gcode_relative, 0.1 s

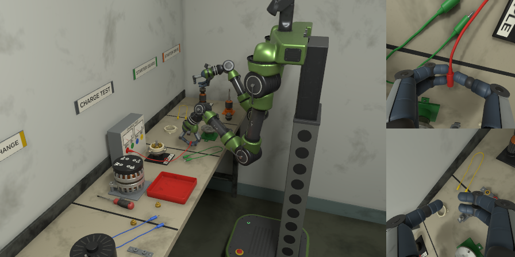R 581 -330 259, 71 -7 -70, -52 -72 -46, 25, tips 0 -22 130, 12 21 131, -12 21 131. L 479 61 38, 0 0 -100, 99 15 0, 6, tips 0 12 127, 12 -10 130, -12 -12 130. Base. Camera -120 1607 964, 32 -84 -44, -94 -35 -2

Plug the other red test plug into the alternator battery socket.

T1 G91 G1 X0.0 Y0.0 Z0.0 A0.0 B0.0 C0.0 S25.5
T2 G91 G1 X0.0 Y0.0 Z0.0 A0.0 B0.0 C0.0 S0.0
